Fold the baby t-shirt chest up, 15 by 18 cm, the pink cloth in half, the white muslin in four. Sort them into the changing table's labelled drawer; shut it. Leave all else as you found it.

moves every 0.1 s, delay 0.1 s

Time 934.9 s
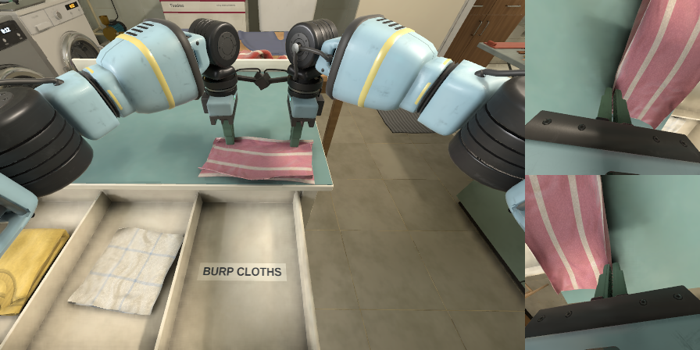C548 R521588354496600494500506600003e570536297 L479587357504600495500495400004e433540297 E500548

R500490499500503498500 L499488497500503499500
R501486498500503498500 L500484496500503499500
R500483496 L501482495500502499495
R500481495 L501482493500500500500
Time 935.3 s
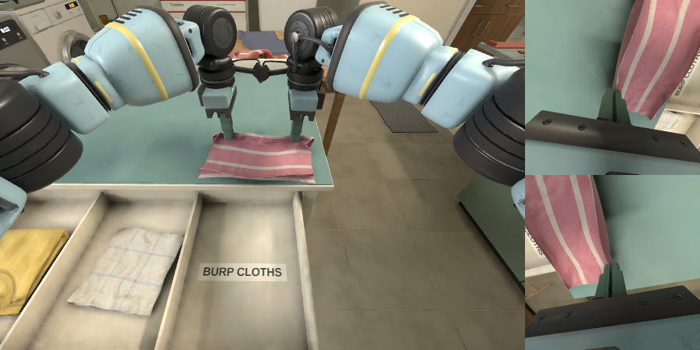C548 R521583353498600495504505600002e570534297 L479581355505600495496495400003e431538297 E500548

R500481494500499500500 L500481491
R500480493 L500479491500499500500
R500480491500499500500 L499479489499498500500
R500479491500498500500e506486497 L500480488e492489497
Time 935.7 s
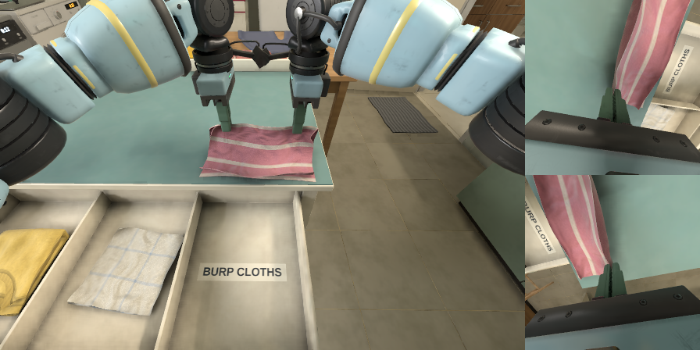C548 R521574350498600495503505600002e572530296 L479573351505600495497495400002e429534296 E500548

R501479490 L500479487500499500500e491487497
R501480488500499500500 L500480486
R500481486 L500480485500499500500
R500483485500499500500 L499482484500499500500
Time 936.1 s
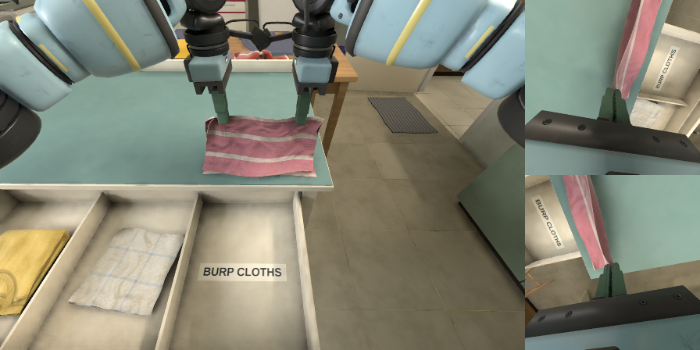C548 R521565345498600495501505600002e575524295 L479564345505600495499495400002e425530295 E500548

R500483485 L500482483501499500500e488486496
R500483484500499500500 L500483482e489482494
R500484484 L500484483500499500500e490484494
R500484485501499500500 L500484484500498500500e491486494
